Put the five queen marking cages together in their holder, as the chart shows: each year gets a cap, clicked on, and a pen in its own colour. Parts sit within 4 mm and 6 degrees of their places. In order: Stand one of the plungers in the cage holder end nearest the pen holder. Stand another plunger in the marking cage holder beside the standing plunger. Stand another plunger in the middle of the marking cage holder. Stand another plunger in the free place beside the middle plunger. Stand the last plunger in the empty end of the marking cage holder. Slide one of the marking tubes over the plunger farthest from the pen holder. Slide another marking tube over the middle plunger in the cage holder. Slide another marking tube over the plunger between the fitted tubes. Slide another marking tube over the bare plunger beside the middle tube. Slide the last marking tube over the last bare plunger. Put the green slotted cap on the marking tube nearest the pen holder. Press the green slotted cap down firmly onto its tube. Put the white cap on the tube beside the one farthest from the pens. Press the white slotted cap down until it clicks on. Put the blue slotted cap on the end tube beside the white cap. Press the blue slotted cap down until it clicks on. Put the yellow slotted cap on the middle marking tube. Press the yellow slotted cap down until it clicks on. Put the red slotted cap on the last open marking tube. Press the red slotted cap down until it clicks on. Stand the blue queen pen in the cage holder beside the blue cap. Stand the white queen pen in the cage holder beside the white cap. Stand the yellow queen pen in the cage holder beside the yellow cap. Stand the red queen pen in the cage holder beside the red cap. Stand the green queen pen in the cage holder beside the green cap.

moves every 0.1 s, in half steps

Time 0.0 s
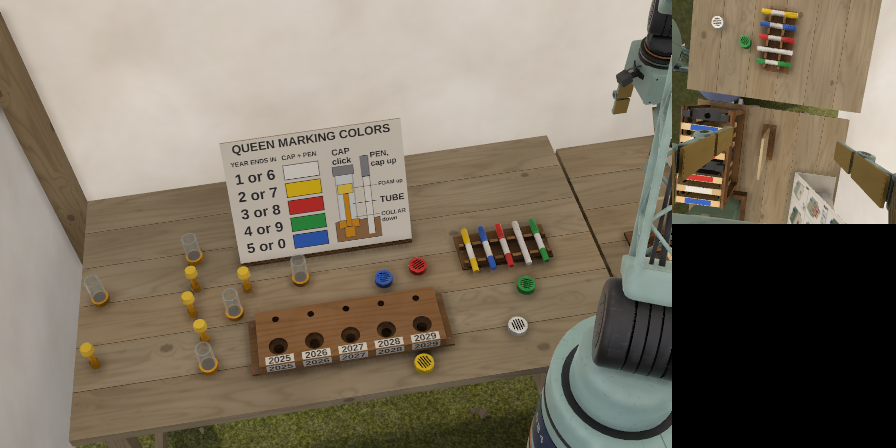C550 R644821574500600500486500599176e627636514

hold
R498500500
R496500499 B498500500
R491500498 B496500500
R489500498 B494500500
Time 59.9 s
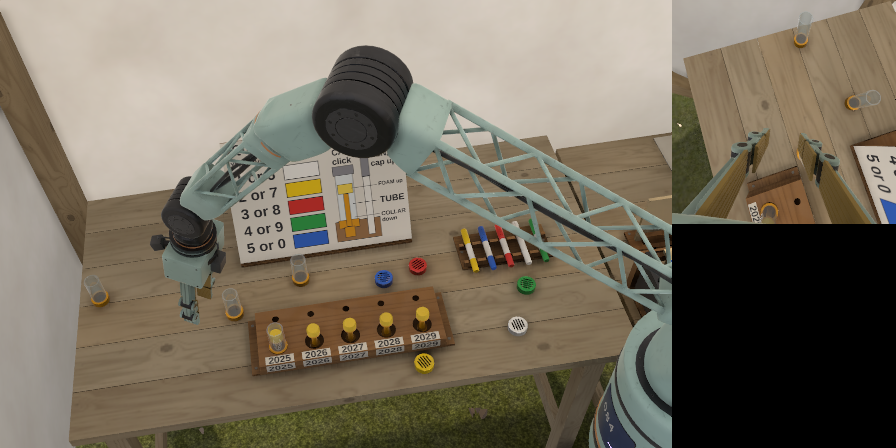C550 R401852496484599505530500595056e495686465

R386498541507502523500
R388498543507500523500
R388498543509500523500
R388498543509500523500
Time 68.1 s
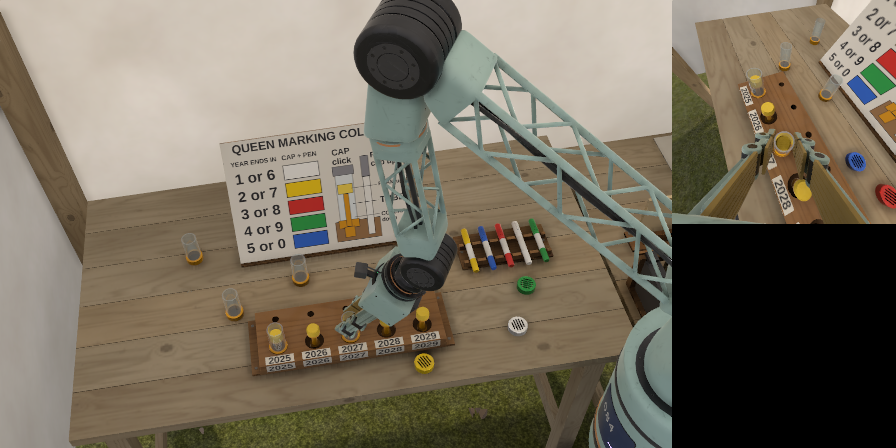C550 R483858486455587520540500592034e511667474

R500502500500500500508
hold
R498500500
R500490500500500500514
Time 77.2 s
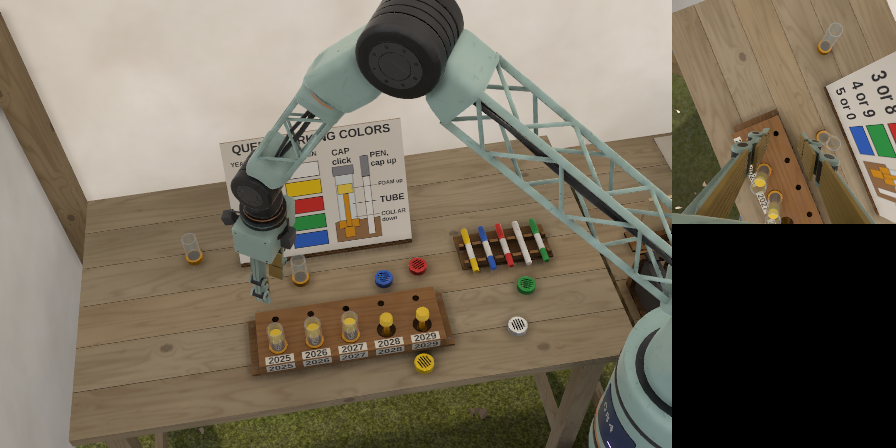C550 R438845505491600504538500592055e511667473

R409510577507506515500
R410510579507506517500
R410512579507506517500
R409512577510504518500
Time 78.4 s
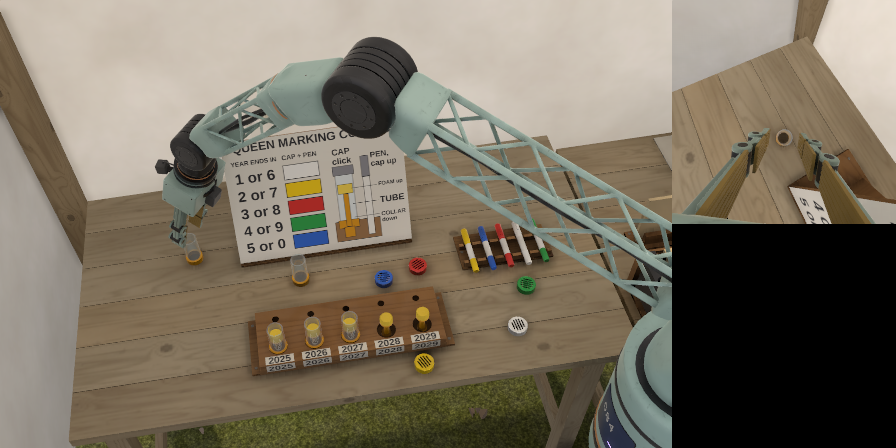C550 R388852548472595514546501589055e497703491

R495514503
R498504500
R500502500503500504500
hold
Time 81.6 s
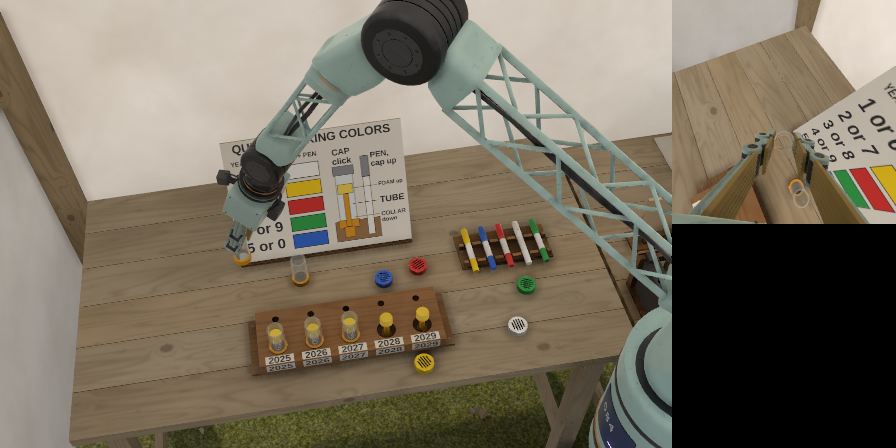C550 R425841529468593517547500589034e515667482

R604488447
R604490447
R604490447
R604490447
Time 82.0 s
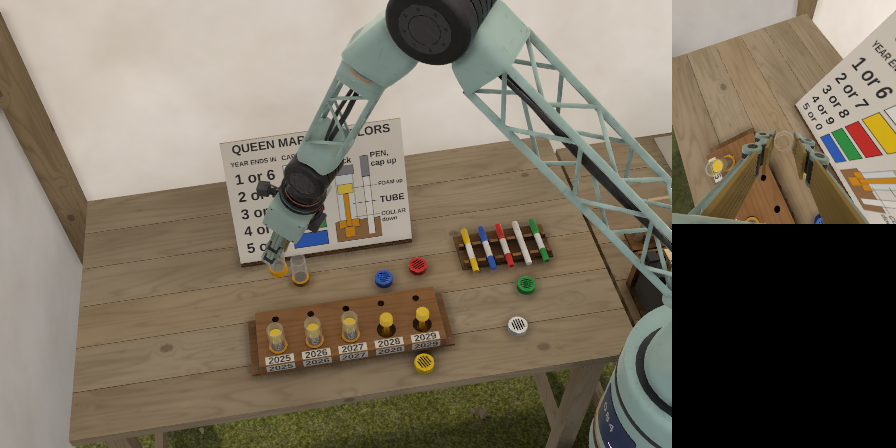C550 R446838518468593517547500588034e523655478

R604488447
R604488447
R604488447
R604490447
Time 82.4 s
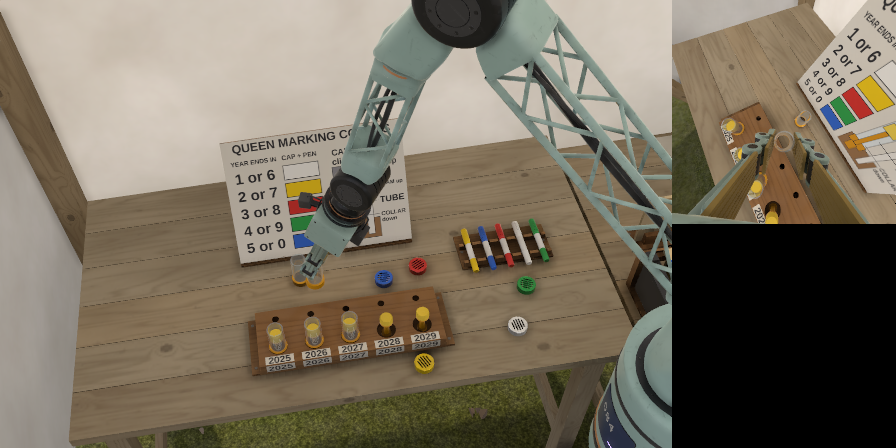C550 R467835507468593517547500589034e531646473

R604490447
R604492447
R604498447
R600506448
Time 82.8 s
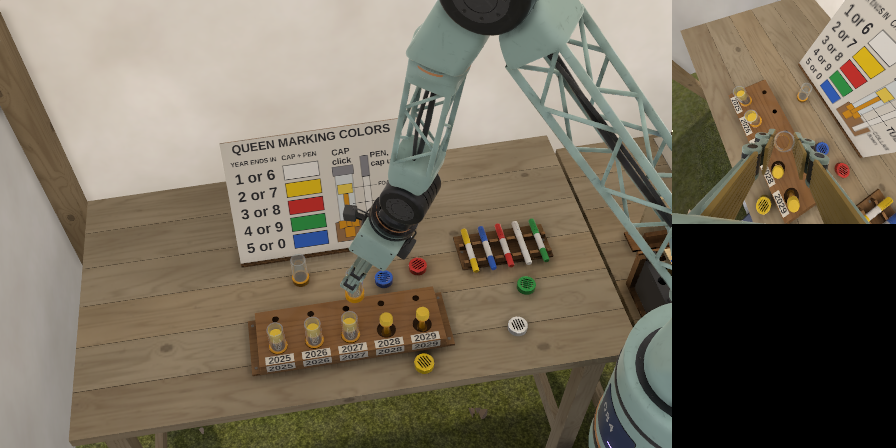C550 R489833495468593516547500589034e538639470

R581522457
R561534469
R531536484
R511528494
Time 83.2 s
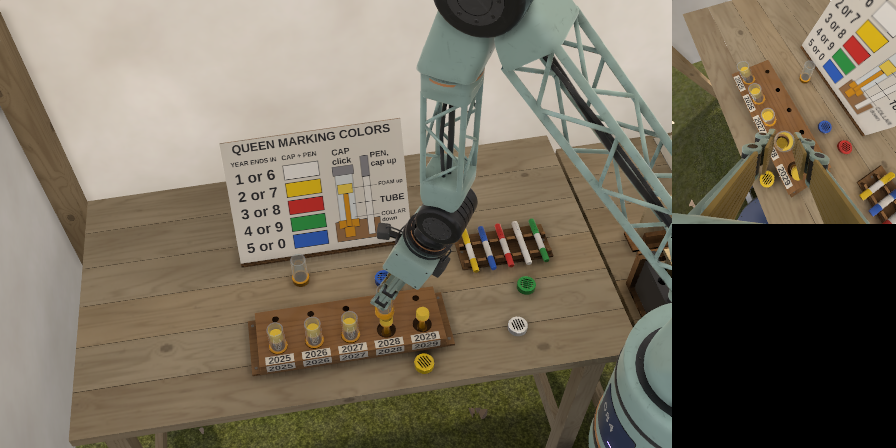C550 R502839489469594516547500589034e535641471

R502516498
hold
hold
hold
R500510502
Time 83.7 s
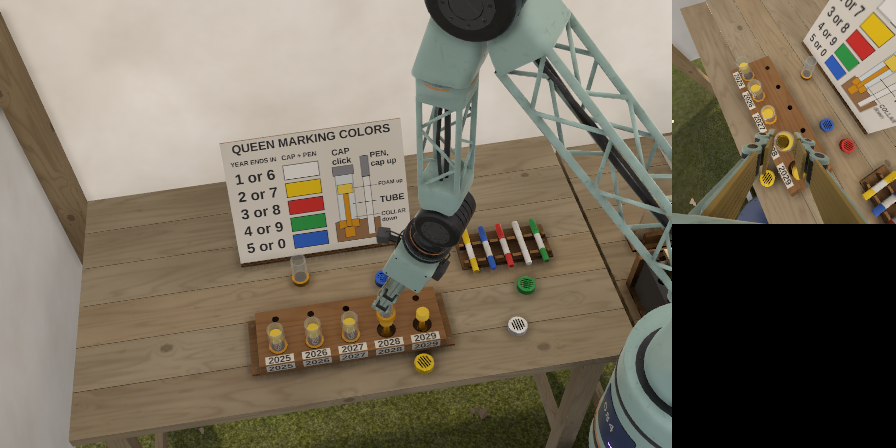C550 R502841488470594516546500589034e534643472

R502522502
R500536502
R500542500
R500544500
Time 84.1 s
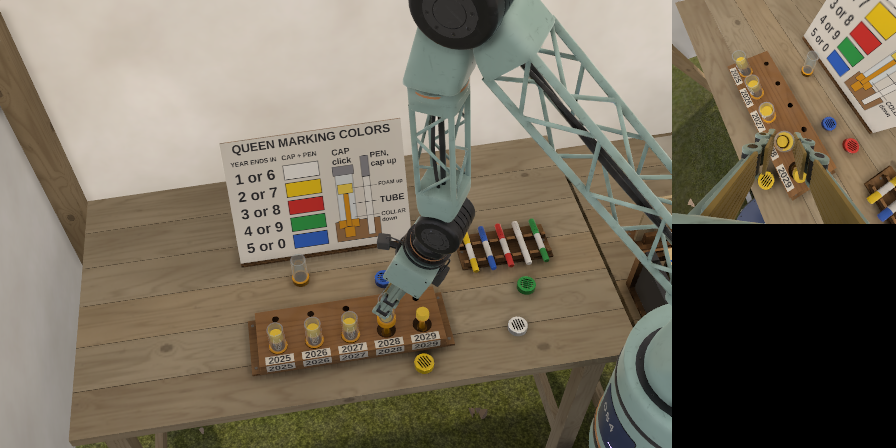C550 R503847488470594515547500589034e528649475

R500540500
R500534500
R500530500
R500526500
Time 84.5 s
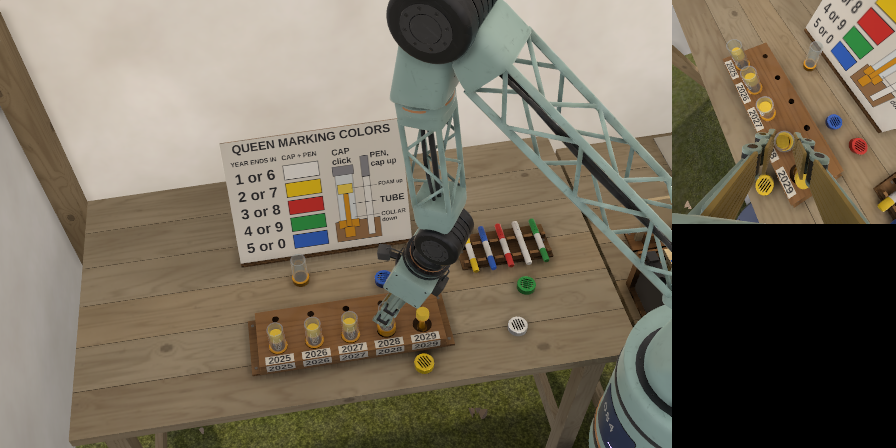C550 R503855489470594515546500589034e522657479

R500520500
R502512500
R500508500
hold
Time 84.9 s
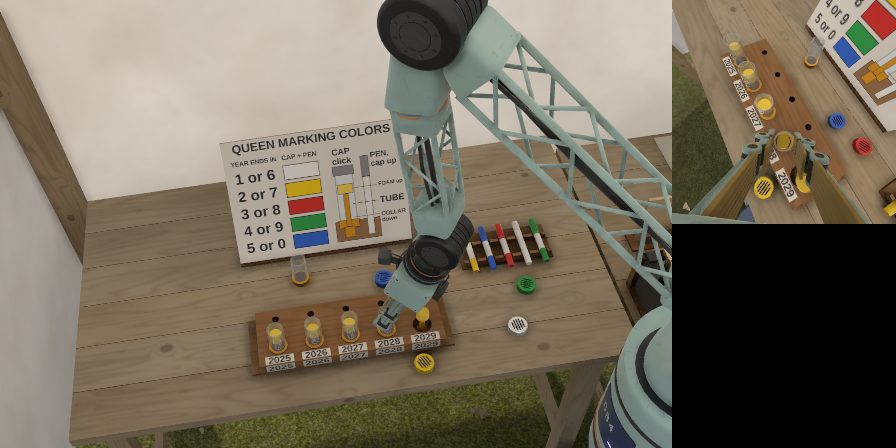C550 R503858489470594516547500589034e519661480

hold
hold
R500500500
hold
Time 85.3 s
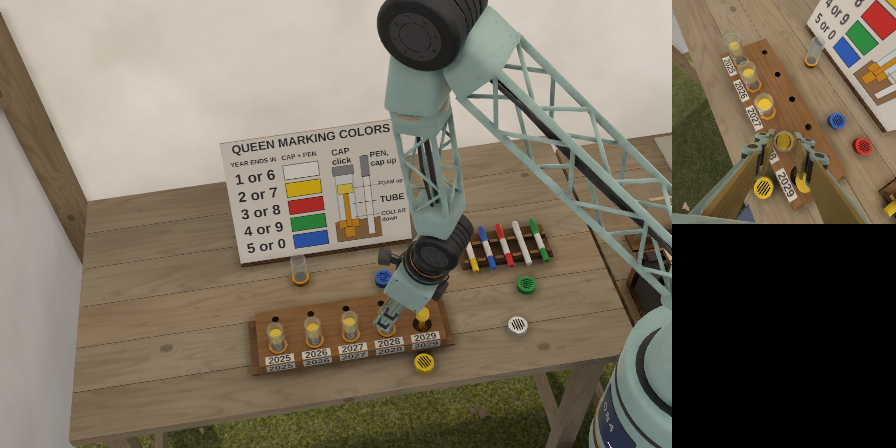C550 R503858488470594516546500589034e519661480

hold
hold
R500500500500500500510
R500500500500500500509
hold
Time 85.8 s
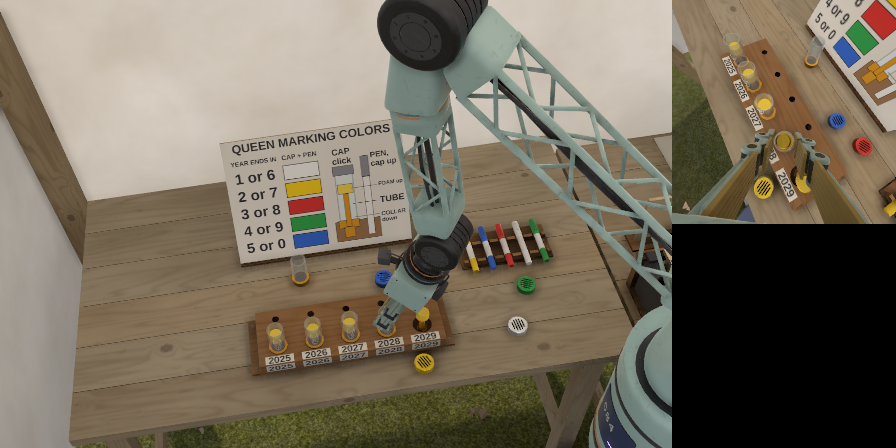C550 R503858488470594516546500589040e519660480

hold
R500496500500500500513
R500484500
R496468503
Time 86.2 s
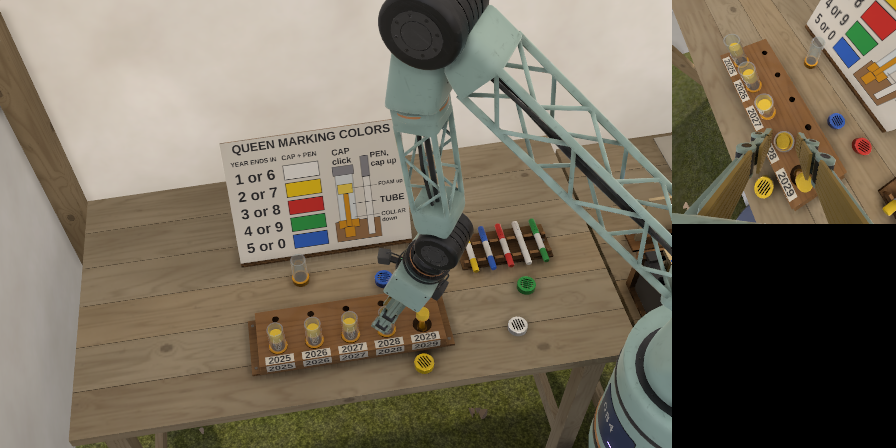C550 R503857489470594516546500589053e520659479

R486450511500500498500
R469446527497502496500
R446456545497502495500
R428474559496504493500
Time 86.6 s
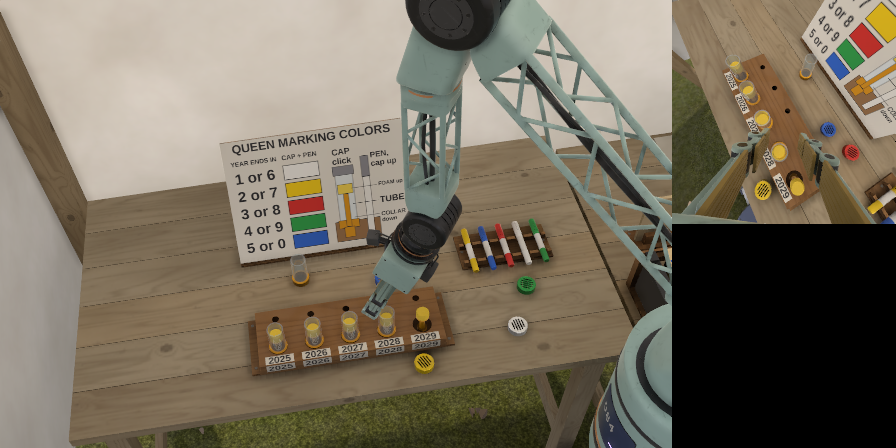C550 R497847494472595515547500588056e529649476

R419492565496504491500
R418500567496504493500
R418506569497504495500
R418510569497504495500
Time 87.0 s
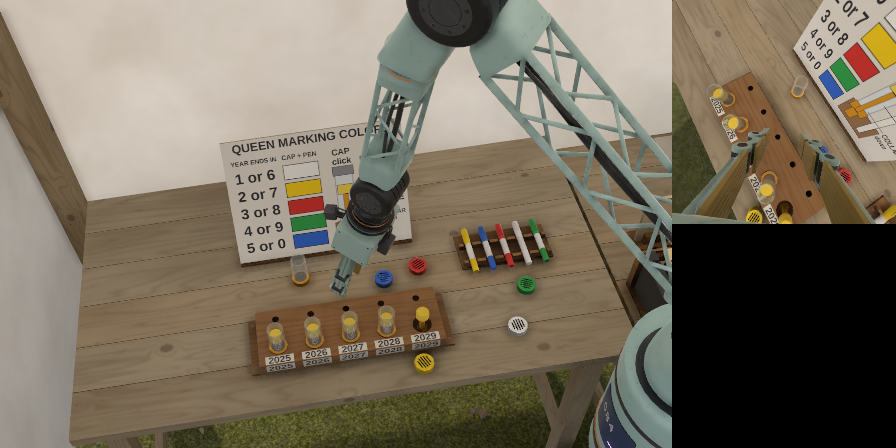C550 R480846508479597512550500587056e528651480

R418512567497502496500
R418514569497502496500
R422514569499502496500
R427516561500502498500
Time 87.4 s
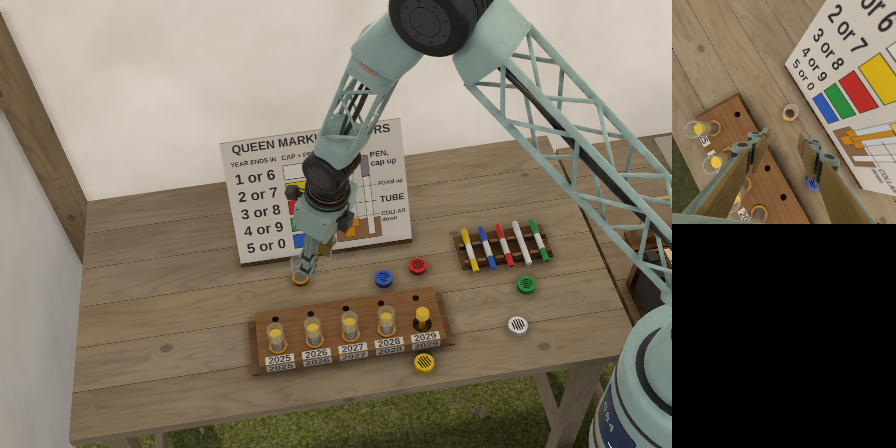C550 R465848520484598509551500586056e523661486

R437516551500502500500
R457518539
R476520521
R491518506
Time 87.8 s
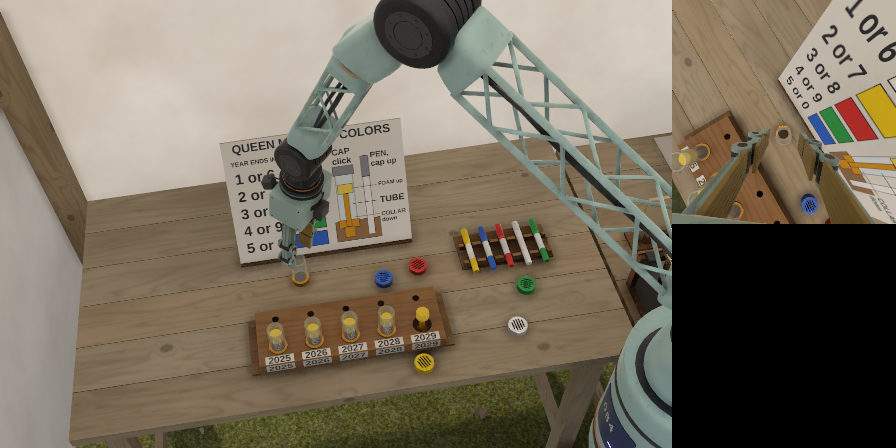C550 R453852530487599507552501585056e518669491

R498510500
hold
hold
hold
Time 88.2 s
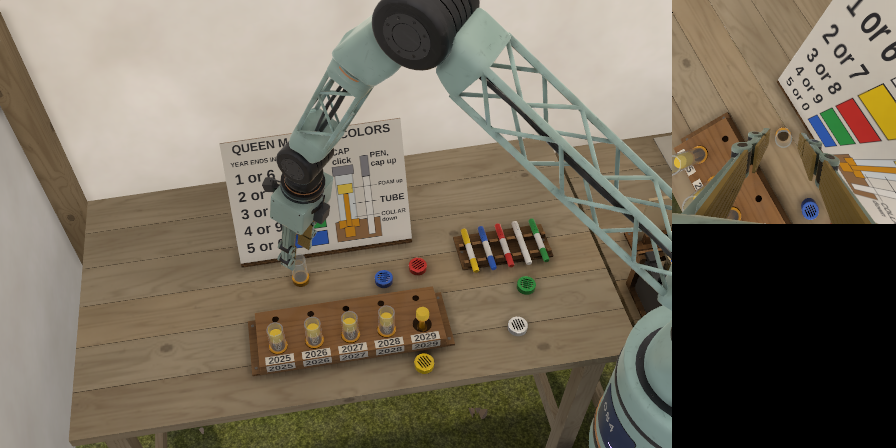C550 R453853530485599509552500585056e518669491

R500514500
R500528500
R500542500
R500544500
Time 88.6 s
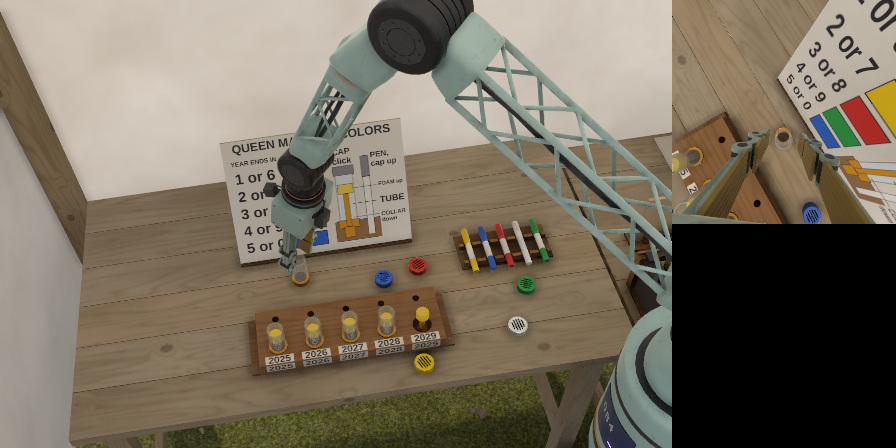C550 R453858530485599508552500585056e516673492

R500534500
R500522500500500500470
R500510500
R500504500
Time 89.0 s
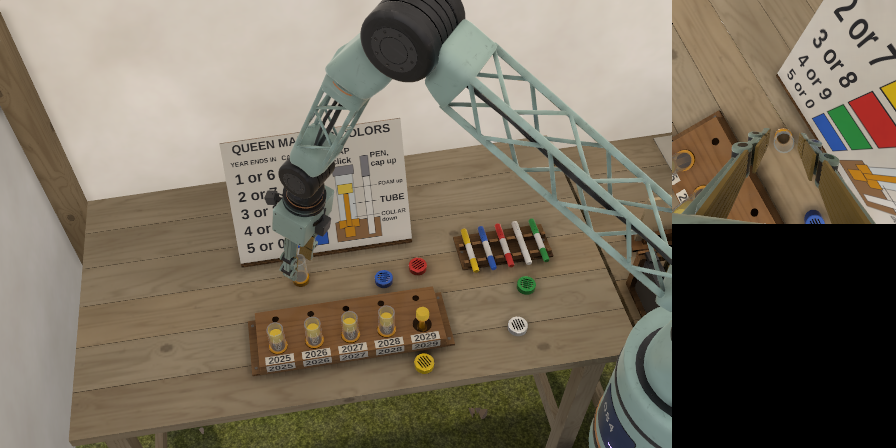C550 R453864530485599508552500585051e514677493

R500502500
hold
hold
hold
hold
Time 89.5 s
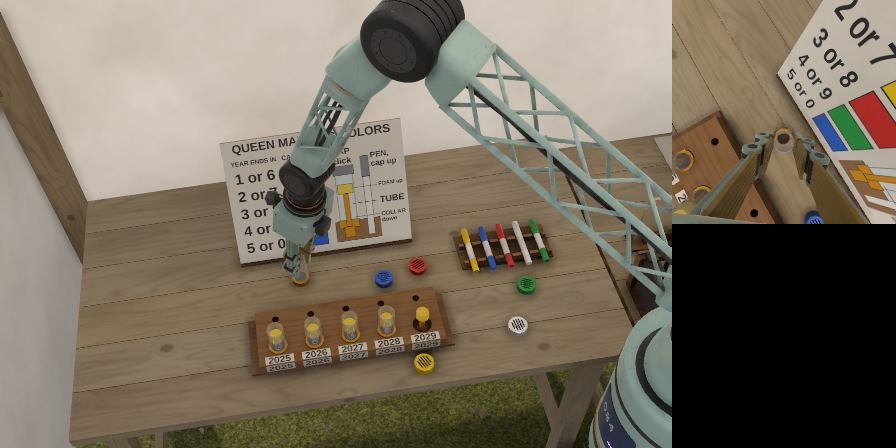C550 R453864530485599509552500585034e514677493

R502488500
R509474494
R533462481
R557458468
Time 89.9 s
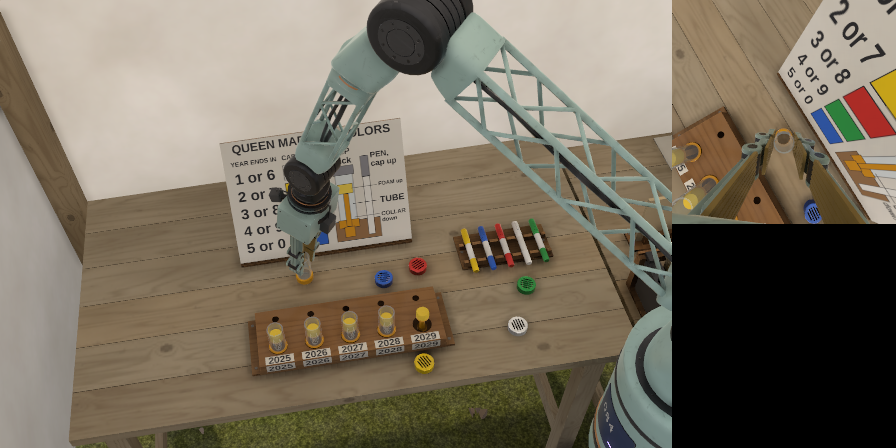C550 R457858528485598509552500585034e516672492

R577456458
R588454450500502498500
R592458449
R594458449
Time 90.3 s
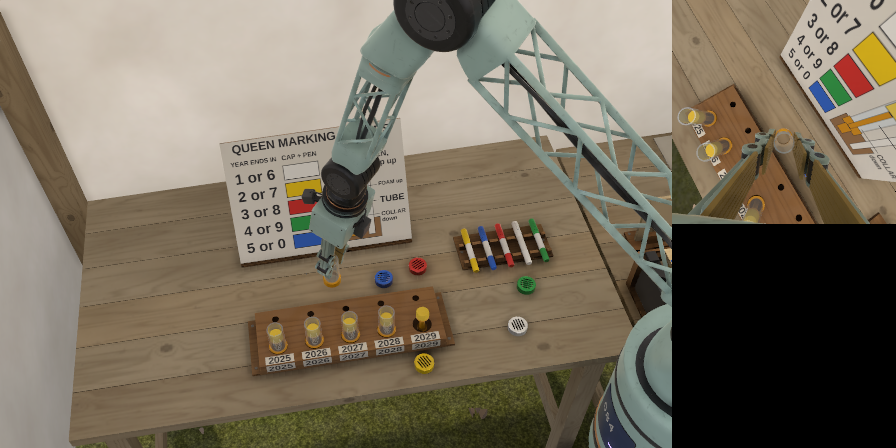C550 R475849518483598511553500585034e525658487

R594458449
R592458449
R591460447
R592460449497502495500
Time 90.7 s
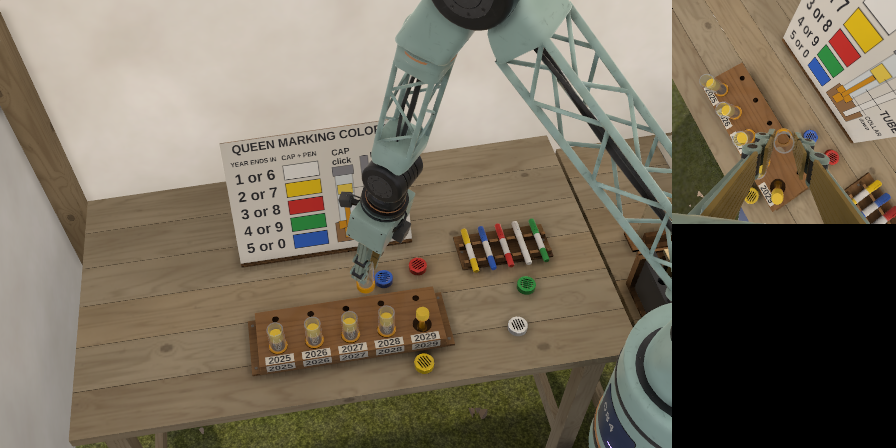C550 R494840507483598510553500585034e536645481

R594462449
R594464449
R592476449497500495500
R588488452
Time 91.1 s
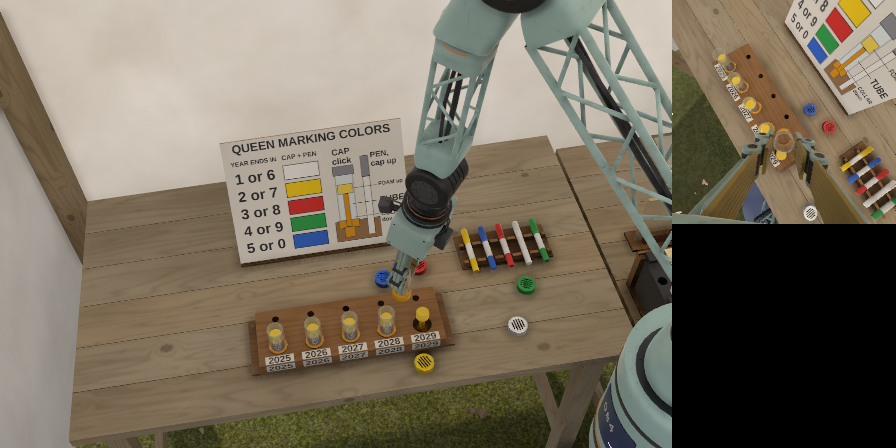C550 R513834496484598510553500585034e546635475

R570514464
R548534474497502496500
R522540487
R507530496
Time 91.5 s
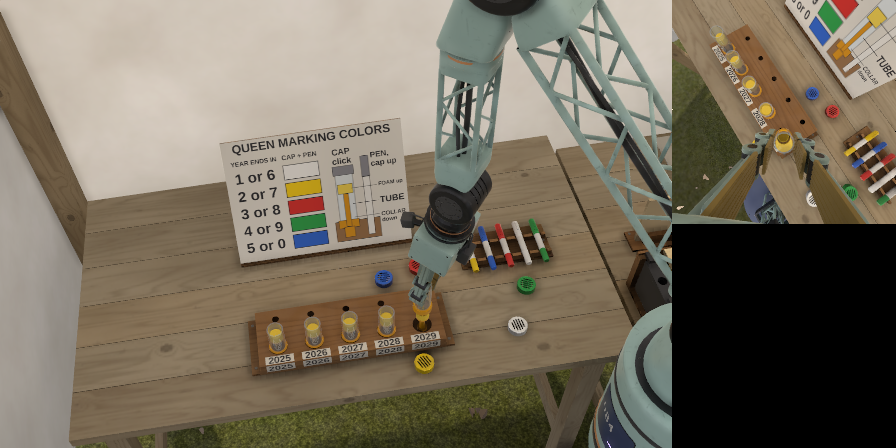C550 R522839491485598509554500584034e544638477

R502514500
hold
R502500500
hold
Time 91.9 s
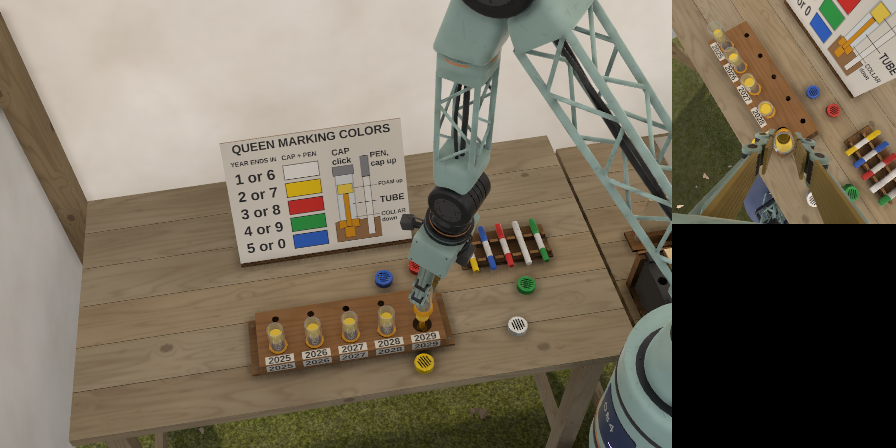C550 R522840491486599509554500584034e542639478

R500504500
R500512500
R500522500
R498534500
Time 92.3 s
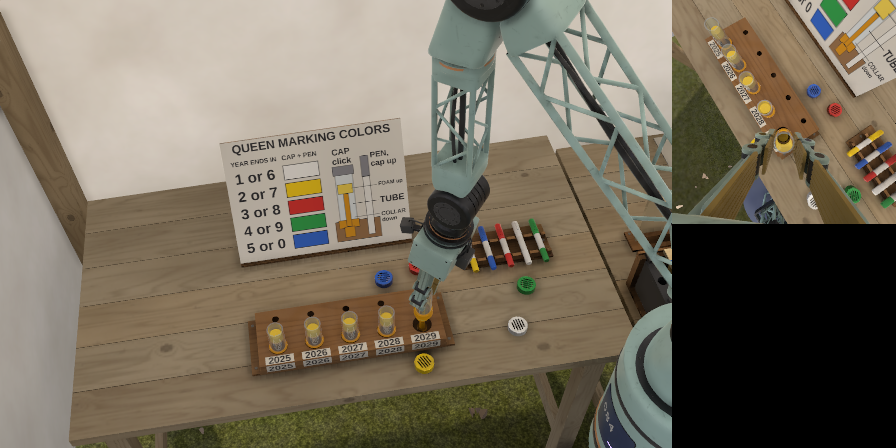C550 R522844491486599509554500584034e540642480

R498540500
R500542500
R500540500
R502536500
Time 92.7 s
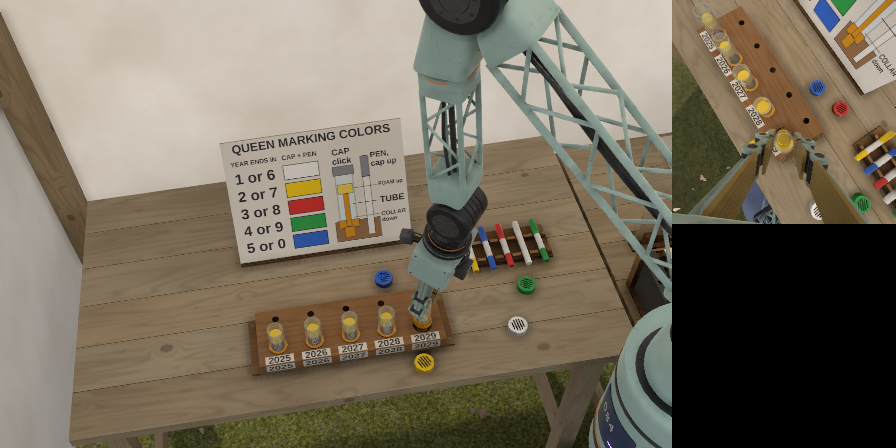C550 R522852491486599509554500584034e533650484

R500532500
R500524500
R500518500
R502512500
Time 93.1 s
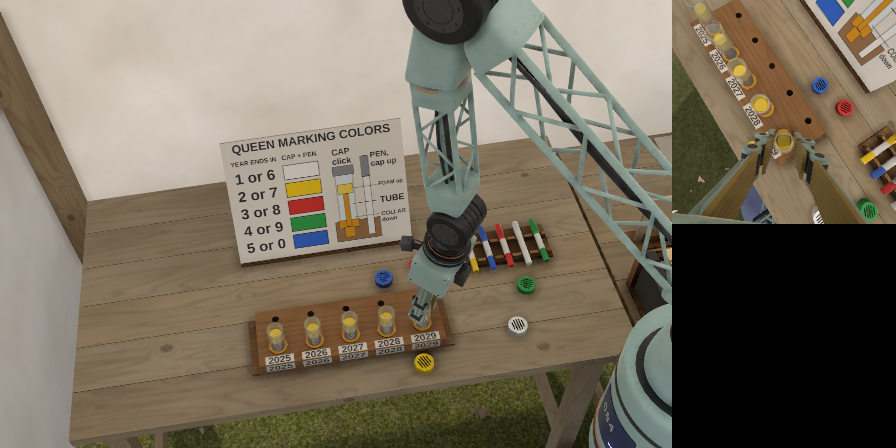C550 R522857491486599509554500584034e528656487

R500508500
hold
hold
R500502500500500498510
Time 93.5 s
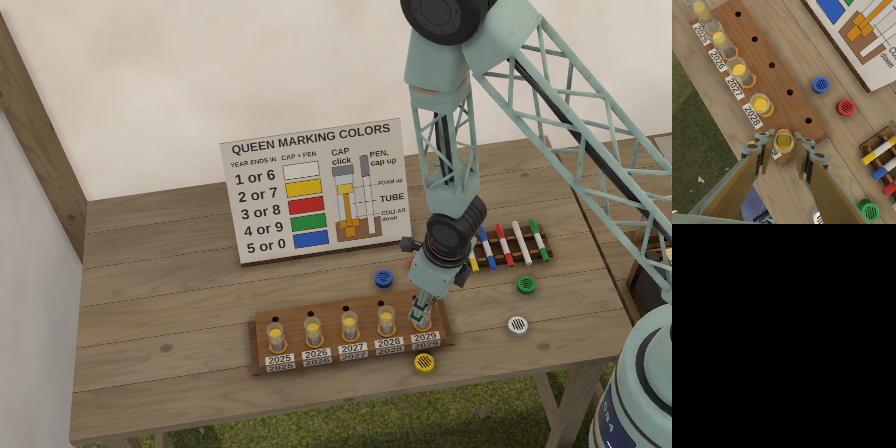C550 R522858491486599509554500584034e528657488

R500502500500500500508
hold
hold
hold
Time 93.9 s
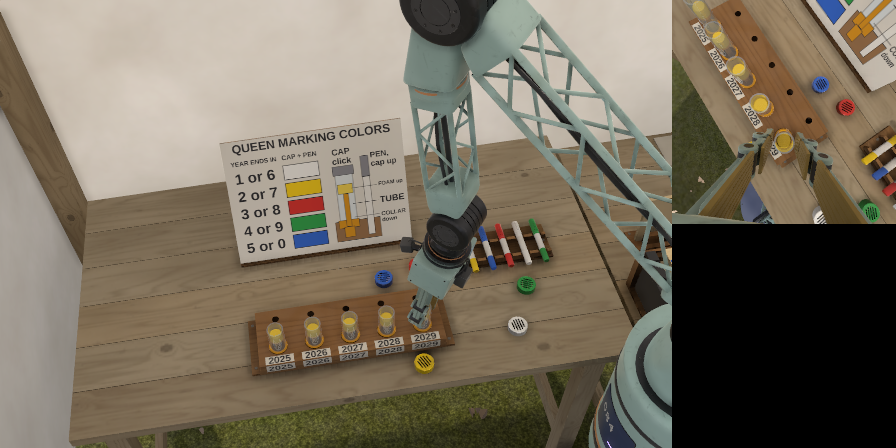C550 R522858491486599509554500584042e527657488

hold
R500492500500500500514
R500482500
R500464500
R500450500
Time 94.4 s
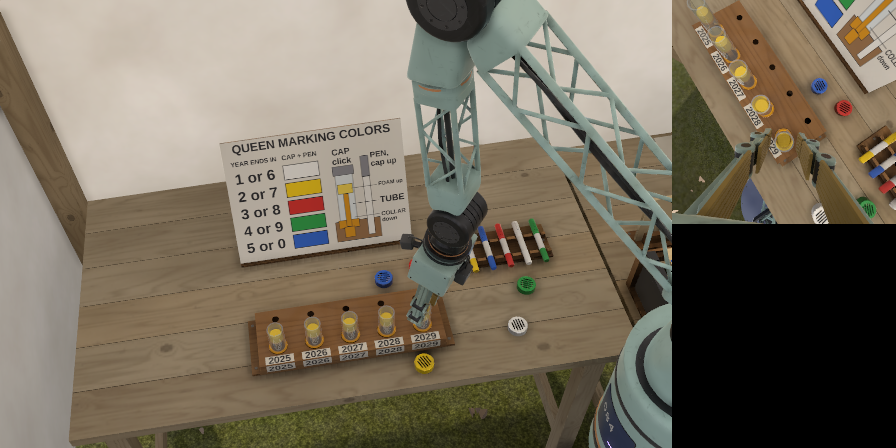C550 R522854491485599509554500584055e530653486

R500454500
R500474500
hold
hold
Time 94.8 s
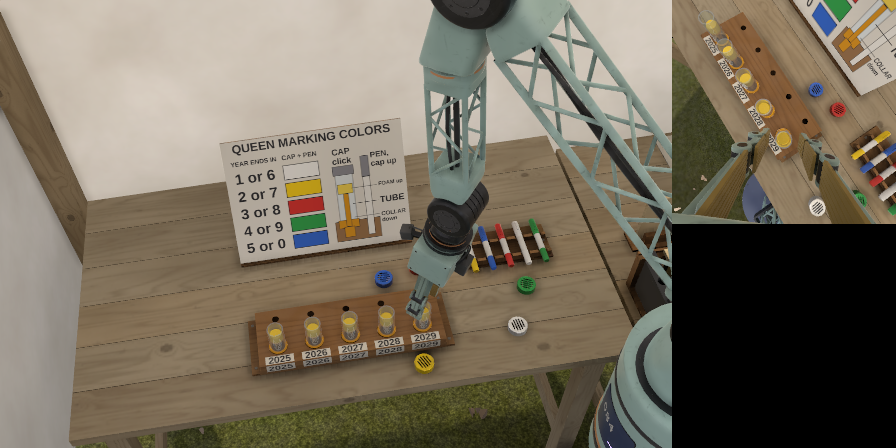C550 R522848491485599509554500584056e536647483

R502500500
hold
hold
B497500500
B490500500
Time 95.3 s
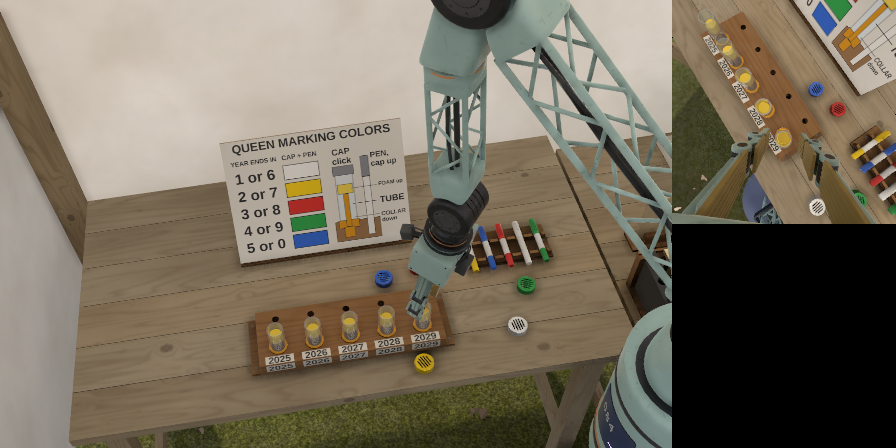C550 R522848491486599509554500584056e536647483

B478500500
B466500501
B455500501
B447500501
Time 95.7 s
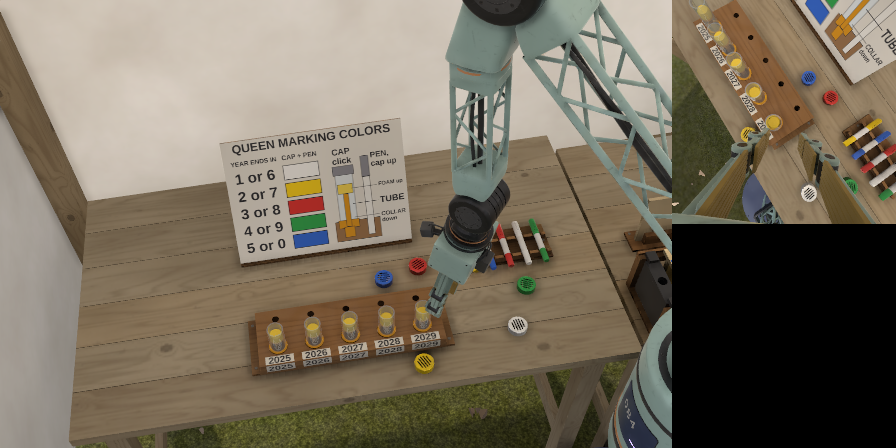C550 R534848493486599509554500584056e548647484

B440500501
B437500501
B435501501
B437501501
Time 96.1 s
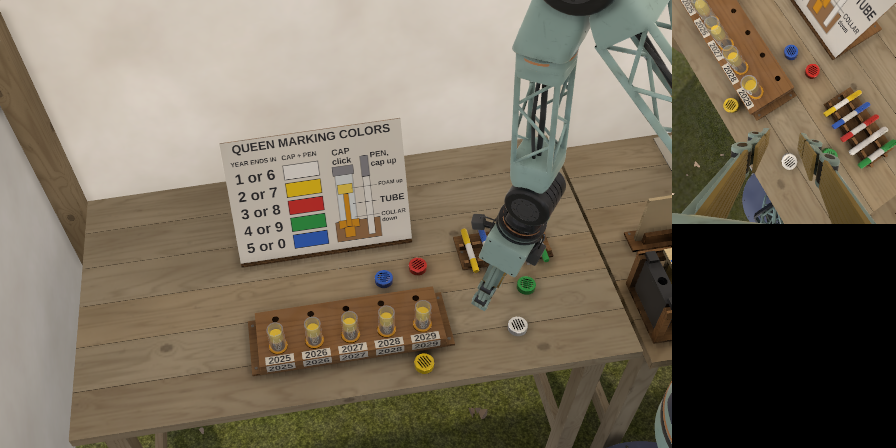C550 R560848496486599509554500584056e573647487

B440500501
B446500501
B453500500
B463500500
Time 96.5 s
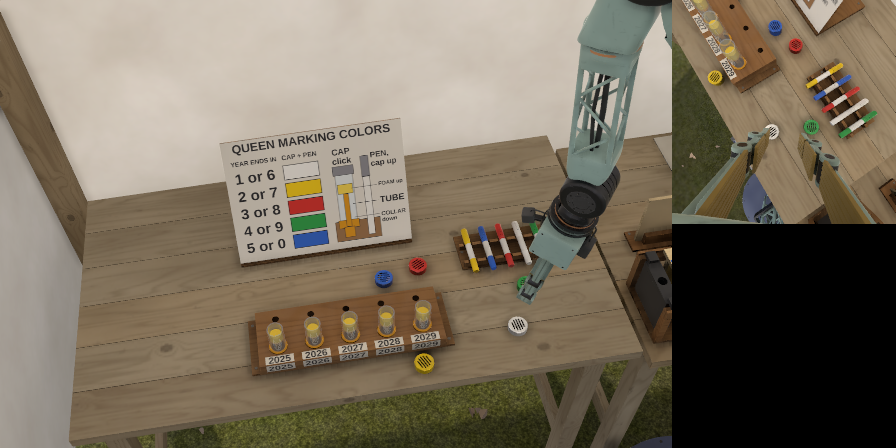C550 R583848499485598509553500585056e596647491

B474501500
B486501501
hold
hold
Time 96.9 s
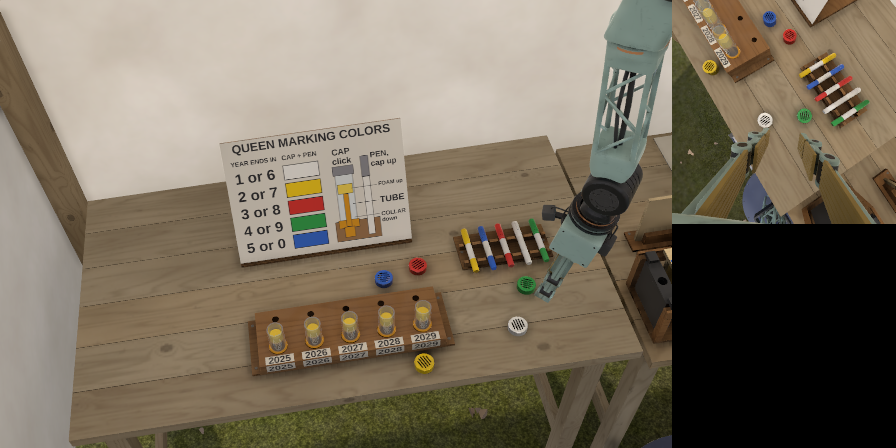C550 R590848500485598509553500585056e603647491

hold
hold
hold
hold
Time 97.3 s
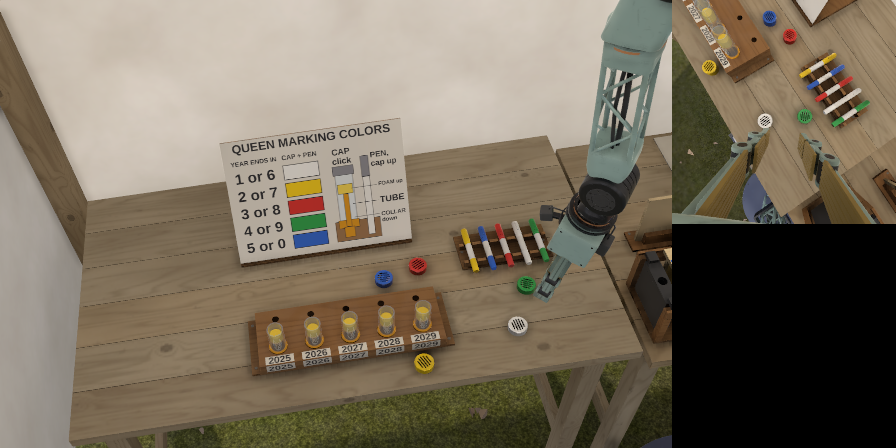C550 R589848500486599509553500585056e603647491

R498500509498504498505
R494504520497508496500
R490516533492518489500
R488530541487526484500
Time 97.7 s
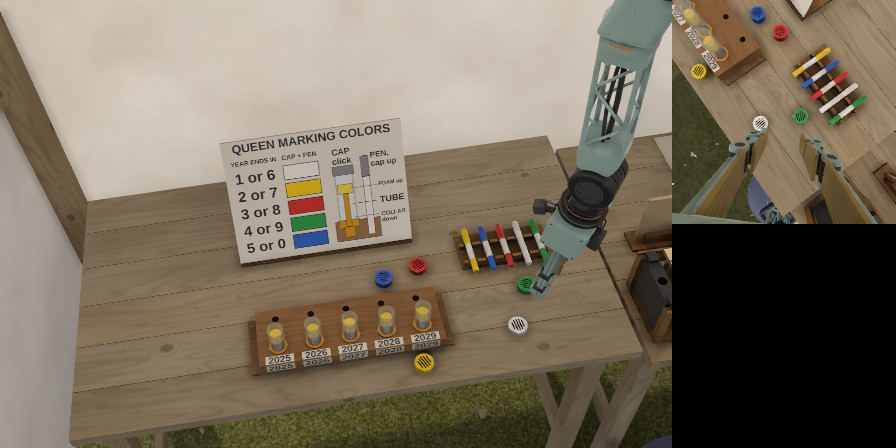C550 R589849503489599507559501581061e603648494

R487540545486530482500
R489542547486530482500
R488542543486530482500
R487542545486530482500
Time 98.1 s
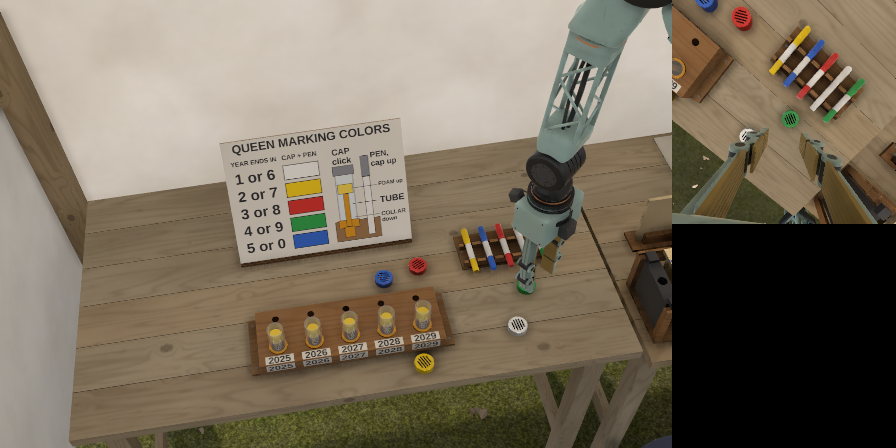C550 R586859514505600495577499564061e600657503

R490542541485526487500
R490542533484522491500
R494536522489514498500
R496526509
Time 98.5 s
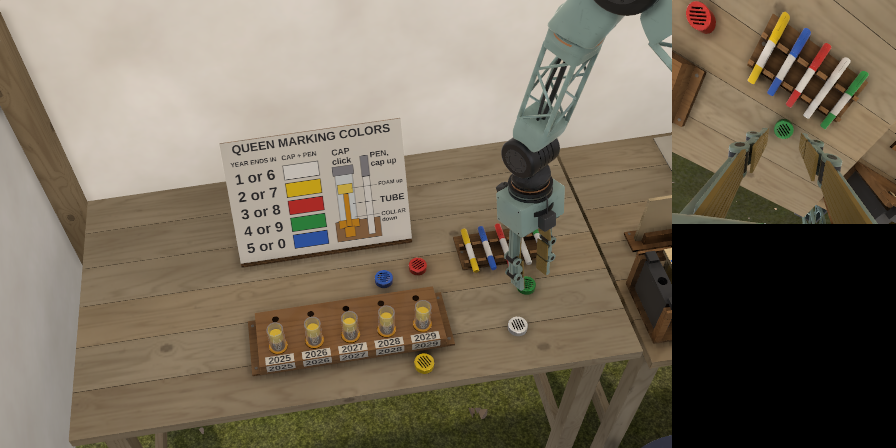C550 R584867520510598484585500553061e597668515

R498512502
R500504502502500502500
hold
hold
